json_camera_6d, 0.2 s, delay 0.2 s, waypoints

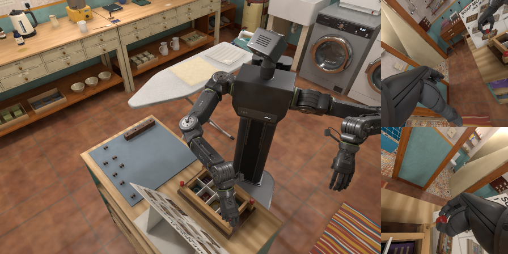R 159 358 1005, 2 73 68, 25 65 -72, 13, tips 13 26 104, 19 51 105, 5 53 105, -9 36 47, -18 35 43. L 536 187 968, 2 72 70, 38 -65 66, 81, tips 13 10 103, 18 -89 104, 3 -90 105, -11 -90 102, -24 -88 86. Base. Camera 1936, -2 -72 -70
{"right": {"position": [0.159, 0.358, 1.005], "rotation": [0.967, -0.188, 0.169, 0.252, 0.652, -0.715], "gripper": 0.013, "thumb": [0.013, 0.026, 0.104], "index": [0.019, 0.051, 0.105], "middle": [0.005, 0.053, 0.105], "ring": [-0.009, 0.036, 0.047], "little": [-0.018, 0.035, 0.043]}, "left": {"position": [0.536, 0.187, 0.968], "rotation": [-0.926, -0.249, 0.285, 0.378, -0.651, 0.659], "gripper": 0.081, "thumb": [0.013, 0.010, 0.103], "index": [0.018, -0.089, 0.104], "middle": [0.003, -0.090, 0.105], "ring": [-0.011, -0.090, 0.102], "little": [-0.024, -0.088, 0.086]}, "base": [0.000, 0.000, 0.000]}

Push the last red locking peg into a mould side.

{"right": {"position": [0.160, 0.386, 1.031], "rotation": [0.968, -0.183, 0.173, 0.251, 0.657, -0.711], "gripper": 0.001, "thumb": [0.014, 0.033, 0.102], "index": [0.020, 0.049, 0.104], "middle": [0.006, 0.049, 0.103], "ring": [-0.008, 0.036, 0.048], "little": [-0.018, 0.035, 0.043]}, "left": {"position": [0.536, 0.187, 0.968], "rotation": [-0.926, -0.248, 0.285, 0.378, -0.650, 0.660], "gripper": 0.081, "thumb": [0.013, 0.010, 0.103], "index": [0.018, -0.089, 0.104], "middle": [0.003, -0.090, 0.105], "ring": [-0.011, -0.090, 0.102], "little": [-0.024, -0.088, 0.086]}, "base": [0.000, 0.000, -0.001]}
